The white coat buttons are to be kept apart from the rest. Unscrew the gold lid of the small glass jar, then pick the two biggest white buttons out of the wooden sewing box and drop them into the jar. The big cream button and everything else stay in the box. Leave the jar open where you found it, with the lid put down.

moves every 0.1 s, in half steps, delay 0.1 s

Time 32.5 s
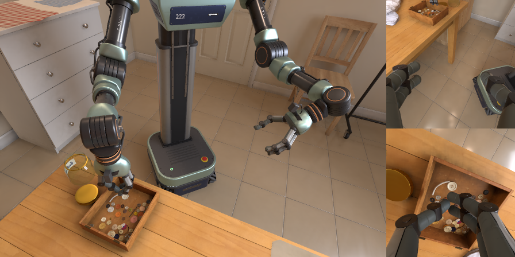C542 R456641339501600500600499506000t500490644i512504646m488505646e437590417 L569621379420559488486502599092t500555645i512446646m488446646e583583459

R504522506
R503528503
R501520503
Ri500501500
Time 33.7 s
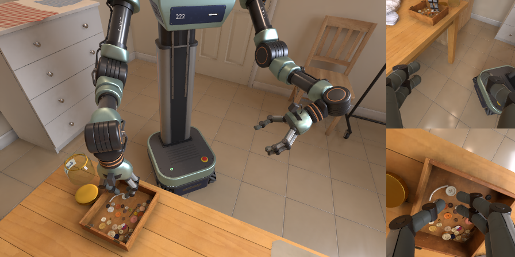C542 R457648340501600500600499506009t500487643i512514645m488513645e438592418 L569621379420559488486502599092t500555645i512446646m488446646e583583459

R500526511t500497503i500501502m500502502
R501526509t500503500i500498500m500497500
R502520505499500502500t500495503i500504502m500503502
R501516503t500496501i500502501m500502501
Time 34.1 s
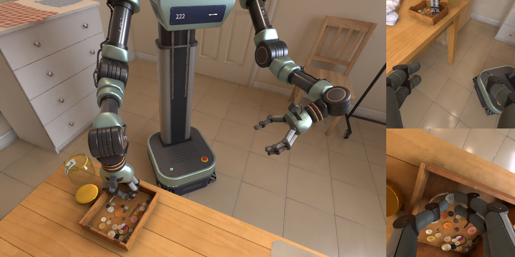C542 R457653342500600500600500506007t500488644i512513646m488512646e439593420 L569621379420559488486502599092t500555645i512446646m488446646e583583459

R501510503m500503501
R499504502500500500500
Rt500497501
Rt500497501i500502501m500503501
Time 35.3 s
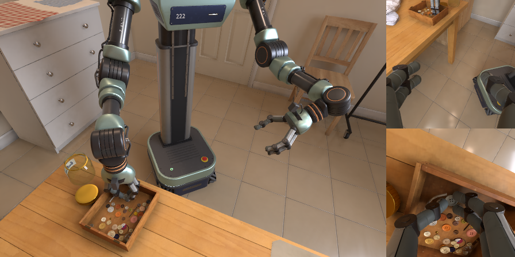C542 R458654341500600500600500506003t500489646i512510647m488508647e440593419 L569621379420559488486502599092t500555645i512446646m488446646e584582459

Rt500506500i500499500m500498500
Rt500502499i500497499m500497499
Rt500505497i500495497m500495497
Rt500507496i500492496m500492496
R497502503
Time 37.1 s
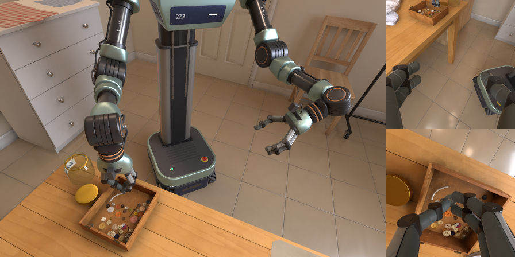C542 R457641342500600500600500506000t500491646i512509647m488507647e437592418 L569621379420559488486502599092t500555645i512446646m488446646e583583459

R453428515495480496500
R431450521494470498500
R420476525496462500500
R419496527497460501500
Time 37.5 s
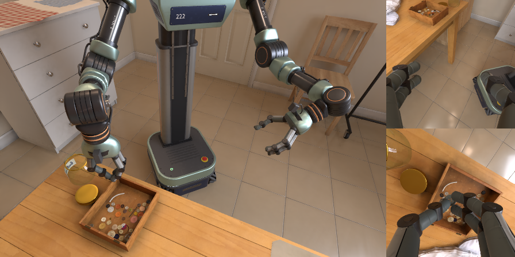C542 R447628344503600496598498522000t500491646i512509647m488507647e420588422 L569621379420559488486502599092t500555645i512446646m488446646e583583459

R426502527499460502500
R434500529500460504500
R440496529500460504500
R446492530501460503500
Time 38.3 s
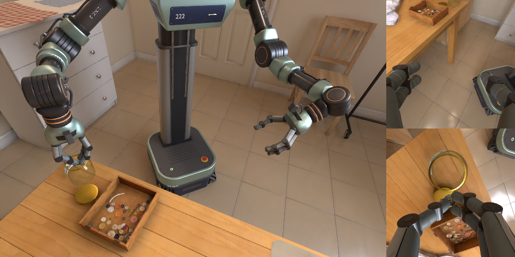C542 R423627355501600497570501571000t500491646i512509647m488507647e392573432 L568621379420559488486502599092t500555645i512446646m488446646e584582459

R474496530506464502500
R484514522504476502500
R493528512502488501500
R498524506
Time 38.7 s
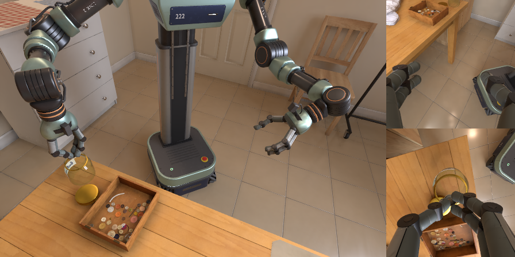C542 R418629360500600500553500585000t500491646i512509647m488507647e388569434 L569621379420559488486502599092t500555645i512446646m488446646e584582459

R500508504
hold
hold
hold
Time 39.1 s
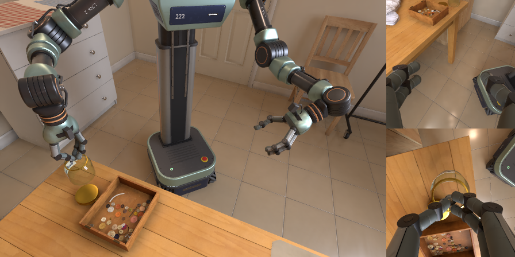C542 R418631360500600500552500585000t500491646i512509647m488507647e389570434 L569621379421559488486502599092t500555645i512446646m488446646e584582459

hold
R499496502t500505497i500495497m500495497
R501494503t500498499i500502499m500503499
R501492503t500490500i500510500m500512500
R501490503t500487500i500512500m500515500
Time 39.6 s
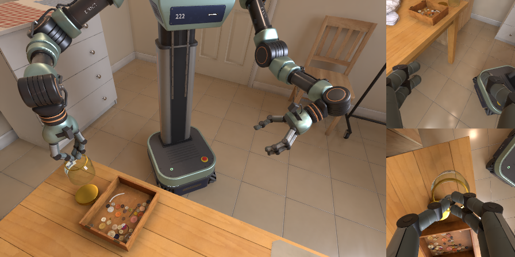C542 R418631360500600500552500585001t500490645i512510646m488507646e389569434 L569621379421559488486502599092t500555645i512446646m488446646e584582459

R501490503i500511501
R501490503498496499500i500506500m500507500
R502482496498484499500t500498500
R503474488498466499500
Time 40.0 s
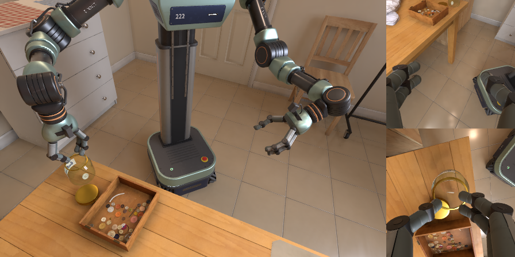C542 R418629360500600500551500586026t500477645i512521647m488521646e388568434 L569621379420559488486502599092t500555645i512446646m488446646e584582459

R504478476496436500500
R508490466495408502500
R514500460494394504500
R517502459494392504500
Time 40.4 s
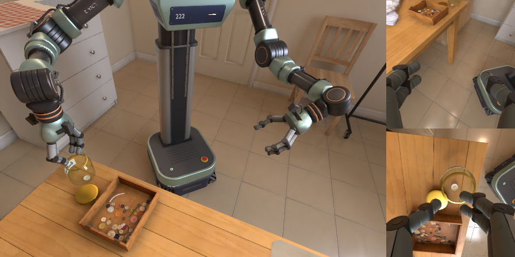C542 R419626354500600497503503600027t500477645i512521646m488521646e394573430 L569621379421559488486502599092t500555645i512446646m488446646e584582459

R521504465496394505500
R526504468496392505500
R535504469498388506500
R539504469498388506500
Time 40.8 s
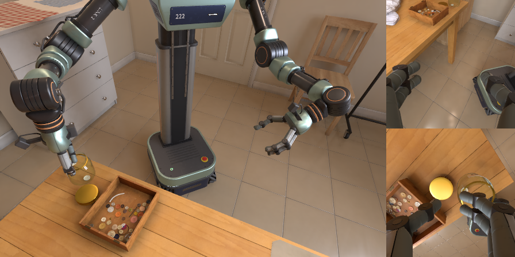C542 R423627347501600495442504581027t500477645i512521646m488521646e401578426 L569621379421559488486502599092t500555645i512446646m488446646e584582459

R545502471500388504500
R548498472500386504500
R556494474500386504500
R560494475500386504500
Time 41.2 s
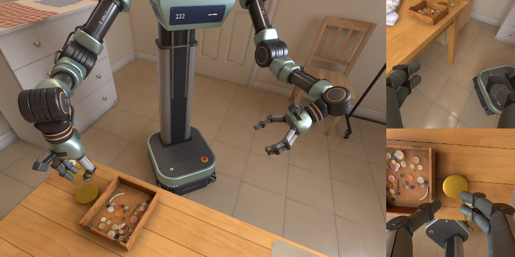C542 R433628340501600496400502506027t500477645i512522646m488521646e417583418 L569621379421559488486502599092t500555645i512446646m488446646e583582459

R563500479501386503500
R565508479503388503500
R554538486501410503500
R538570492502436501500
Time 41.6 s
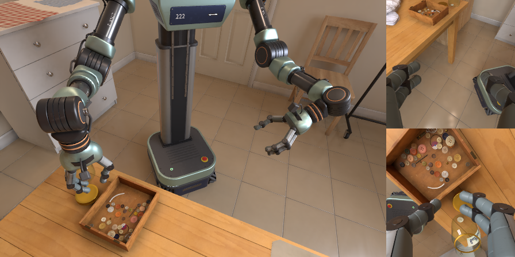C542 R444629335501600499419500441027t500477645i512522646m488521646e428584413 L569621379421559488486502599092t500555645i512446646m488446646e583583459

R516582498500466500500
R506566500
R501540503
hold
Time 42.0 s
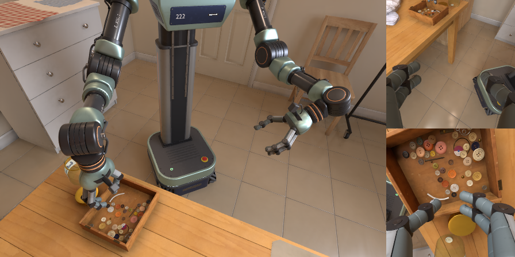C542 R449645334501600500440501420027t500477645i512522646m488521646e436587413 L569621379421559488486502599092t500555645i512446646m488446646e583583460

hold
hold
hold
R503516499
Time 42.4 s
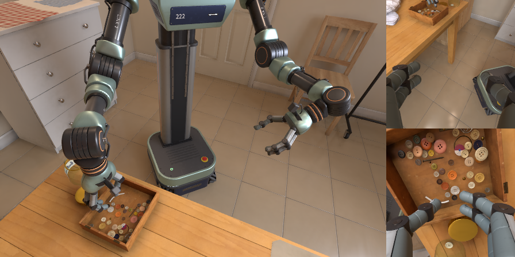C542 R449646334501600500440500420027t500477645i512522646m488521646e436587413 L569621379420559488486502599092t500555645i512446646m488446646e583583459

R508536497
R510544498
R505534498
R500520500
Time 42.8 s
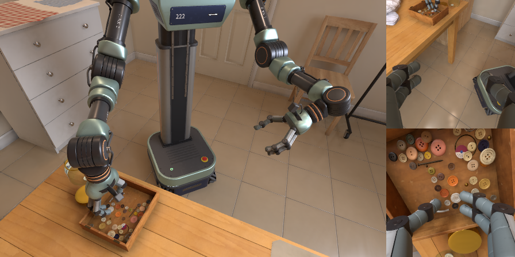C542 R450654333501600500440501420027t500477645i512522646m488521646e439586412 L569621379420559488486502599092t500555645i512446646m488446646e583583459

hold
hold
Rm500501501
R500504504
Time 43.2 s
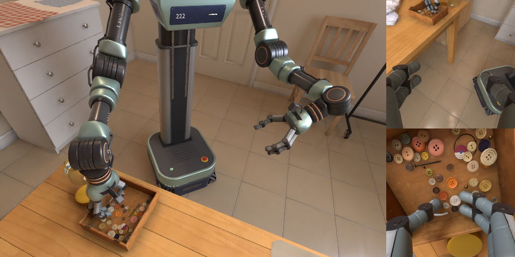C542 R450654332501600499440500420027t500477645i512521646m488521646e439586411 L569621379420559488486502599092t500555645i512446646m488446646e584582459

hold
Rt500504500i500496500m500496500
hold
Ri500496500
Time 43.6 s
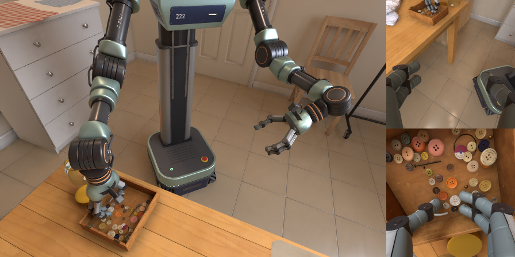C542 R450654332501600499440500420023t500479645i512519646m488519646e439586412 L569621379420559488486502599092t500555645i512446646m488446646e584582459

Rt500504500i500496500m500496500
Rt500504500i500496500m500496500
Rt500505500i500496500
Rt500505500i500496500m500496500
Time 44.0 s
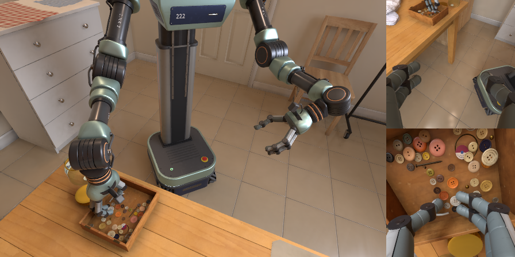C542 R450654333501600500440501420017t500481645i512515646m488515646e439586412 L569621379420559488486502599092t500555645i512446646m488446646e584582459

Rt500505500i500496500m500496500
Rt500505500i500496500
Rt500505500i500496500m500496500
Rt500506499i500496500m500496500
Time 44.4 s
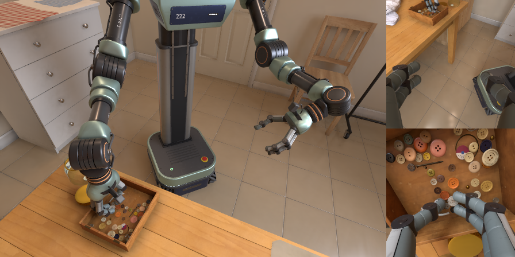C542 R451654333502600500440501420009t500484646i512510646m488511646e440586411 L569621379420559488486502599092t500555645i512446646m488446646e584582459

Rt500506499i500496500
Ri500495500m500496500
Rt500505500m500496500
Rm500501500
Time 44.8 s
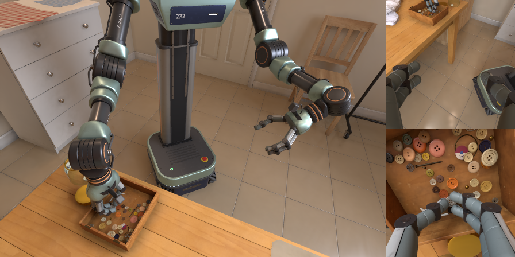C542 R450654332501600499440500420000t500490645i512506647m488507646e439586411 L569621379420559488486502599092t500555645i512446646m488446646e584582459

Rt500504501
Rt500499500i500499500m500500501
Rt500502499i500496499m500497500
Rt500504497i500494497m500493498
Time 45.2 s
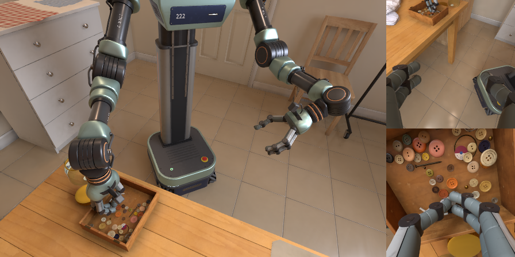C542 R450654332501600499440500420000t500492645i512506647m488508647e439586412 L569621379420559488486502599092t500555645i512446646m488446646e584582459

Rt500506497i500494497
R500498506
R501488507
R500470504
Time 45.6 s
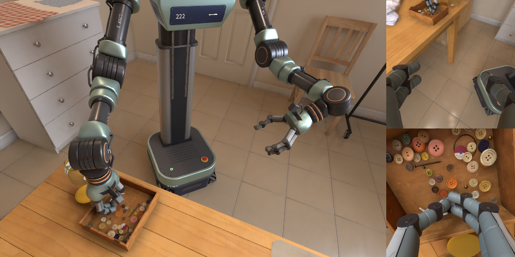C542 R450653333501600500440500420000t500491645i512504646m488507647e439586412 L569621379420559488486502599092t500555645i512446646m488446646e583583459

R499452502
R498448504
R500454504
R501470503
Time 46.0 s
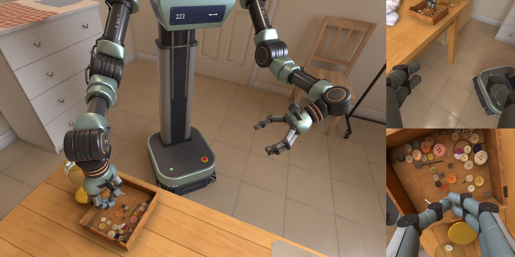C542 R450645333501600499440500420000t500491645i512504646m488507647e437586412 L569621379420559488486502599092t500555645i512446646m488446646e583583459

hold
hold
R501496503
hold
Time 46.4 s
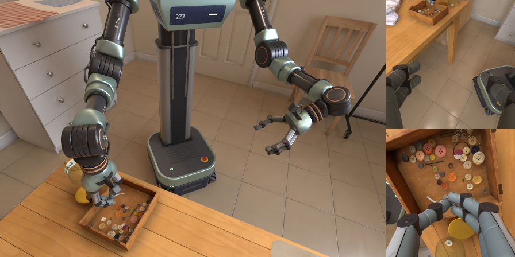C542 R450643333501600500440500420000t500491645i512504646m488507647e437586412 L569621379420559488486502599092t500555645i512446646m488446646e583583459

hold
hold
R499480502
R497458503
R484436506
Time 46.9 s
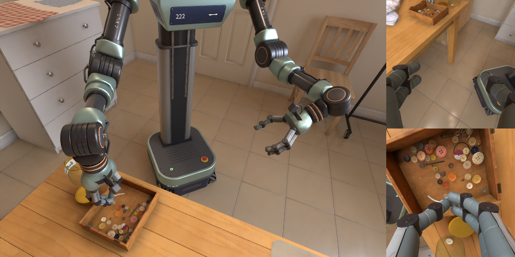C542 R450639333501600499440500420000t500491645i512504646m488507647e436585412 L569621379420559488486502599092t500555645i512446646m488446646e583583459

R466428514497498501500
R438444524496498500500
R416472534496496500500
R404490544496494500500
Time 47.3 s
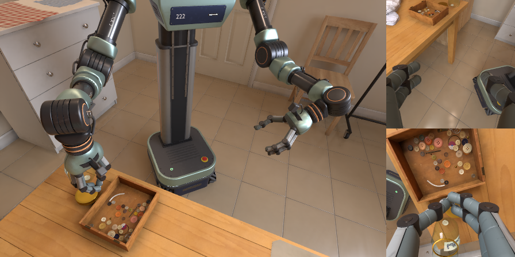C542 R439629337501600497441498419000t500491645i512504646m488507647e422584416 L569621379420559488486502599092t500555645i512446646m488446646e583583459

R407498552496490500500
R416496562497484501500
R428488574501478503500
R449486585506474502500
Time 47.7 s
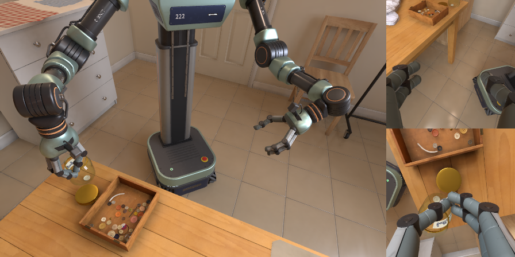C542 R421628348500600495450496413000t500491645i512504646m488507647e398577428 L568621379420559488486502599092t500555645i512446646m488446646e584582459

R471492585511472500500
R489512558509480499500
R498526525
R503524508
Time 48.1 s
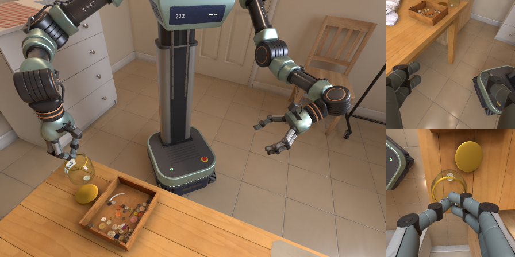C542 R417629360500600499463500407000t500491645i512504646m488507647e387567434 L569621379420559488486502599092t500555645i512446646m488446646e584582459

hold
hold
hold
hold
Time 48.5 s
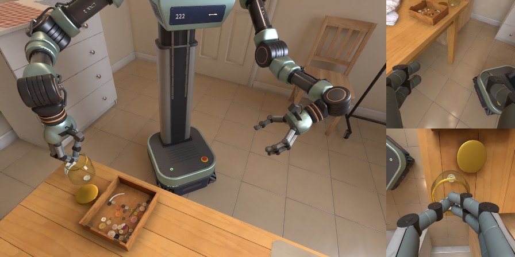C542 R417631360500600500463500407000t500491645i512504646m488507647e388568435 L569621379421559488486502599092t500555645i512446646m488446646e584582459

hold
R499496502t500504498i500498499m500497498
R499494502t500493500i500510501m500507500
R501492503t500481501i500515500m500519500
R501492503t500477501i500522500m500522500
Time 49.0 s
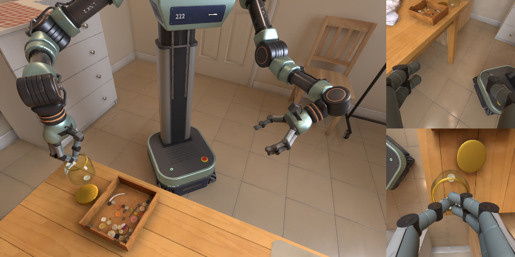C542 R417631360500600500463500407002t500489644i512507646m488510646e388568434 L569621379420559488486502599092t500555645i512446646m488446646e584582459

R501490503i500520500m500518500
R501488503
R500474504m500504500
R504458506
